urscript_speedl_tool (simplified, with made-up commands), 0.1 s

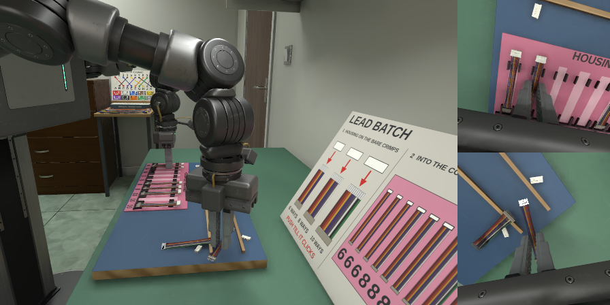R -7 277 407, 0 100 0, 93 0 -36, 9. L -197 302 873, 2 100 0, 13 0 -99, 9. Camera 339, 1 28 96, 100 -2 0

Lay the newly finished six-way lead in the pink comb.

right: speedl(in_tool([0.000, 0.000, 0.000, 0.00, 0.00, 0.00]), a=5)
right: rq_move(255)
left: speedl(in_tool([0.004, 0.007, 0.003, 0.00, 0.00, 0.00]), a=5)
left: rq_move(199)
